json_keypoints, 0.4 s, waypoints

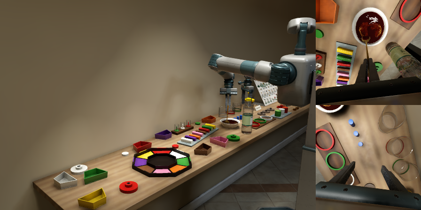R 598 -414 123, 0 0 -100, 86 -51 0, 94. L 539 -14 163, -18 28 -94, -84 -55 0, 6. Base. Camera -574 1843 764, 69 -68 -26, -71 -71 -1
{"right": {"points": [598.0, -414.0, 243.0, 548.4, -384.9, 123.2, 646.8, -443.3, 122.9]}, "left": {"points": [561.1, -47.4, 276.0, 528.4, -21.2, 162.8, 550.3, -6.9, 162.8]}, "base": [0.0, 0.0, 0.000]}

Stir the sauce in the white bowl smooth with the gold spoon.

{"right": {"points": [597.8, -415.8, 242.1, 548.3, -386.8, 122.1, 646.7, -445.3, 122.0]}, "left": {"points": [523.4, -110.2, 276.2, 492.6, -81.5, 163.4, 509.3, -70.6, 163.4]}, "base": [-0.2, 0.4, 0.000]}
